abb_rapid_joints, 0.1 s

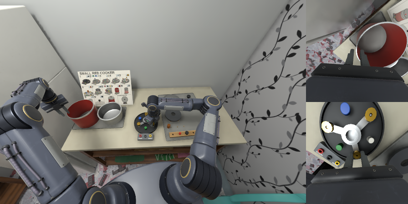R joints 35 72 75 110 -84 89 33, 426 -116 853, 0 0 -100, 61 -79 0, 22. L joints 10 45 -19 51 -6 78 12, 578 438 966, -1 0 -100, 55 -83 0, 18. Torso joints 493. Base. Head -14 47. Camera 50 -19 1506, 66 -17 -74, -25 -97 0
T_ROB_R: MoveAbsJ [35.1,71.8,75.2,109.6,-83.7,89.4,33.4], vmax, fine, tool0;
T_ROB_R: g_MoveTo 22.4;
T_ROB_L: MoveAbsJ [10.2,44.8,-18.7,50.9,-5.6,78.3,11.7], vmax, fine, tool0;
T_ROB_L: g_MoveTo 18.4;
Set_torso [493.1];
Set_base [0.0,0.0,0.0];
Set_head [-14.4,47.3];

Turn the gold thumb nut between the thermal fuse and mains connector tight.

T_ROB_R: MoveAbsJ [34.9,71.5,74.7,109.4,-83.4,89.0,42.2], vmax, fine, tool0;
T_ROB_R: g_MoveTo 17.2;
T_ROB_L: MoveAbsJ [10.2,44.8,-18.7,51.0,-5.6,78.2,11.6], vmax, fine, tool0;
Set_torso [493.9];
Set_base [0.1,0.1,0.0];
